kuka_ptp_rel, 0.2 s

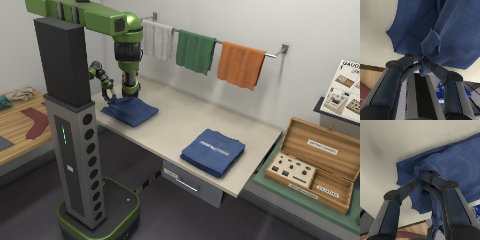R joints -38 27 74 20 -74 141, 529 164 908, -1 -11 -99, -25 -96 10, 0, tips 0 -7 146, 12 9 146, -12 10 147. L joints 13 -21 127 50 -103 103, 329 174 907, -1 -16 -99, 20 -97 15, 1, tips 0 15 144, 12 -3 147, -12 -3 146. Torso joints 681. Base. Camera -892 -1076 1854, 74 41 -53, 53 -85 8

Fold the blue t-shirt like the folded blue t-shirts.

R: PTP_REL {A1 -0.95, A2 1.33, A3 -5.07, A4 -0.40, A5 3.50, A6 -0.45}
L: PTP_REL {A1 2.99, A2 0.05, A3 -3.38, A4 0.63, A5 0.39, A6 -3.95}
L: GRIP(0.0)
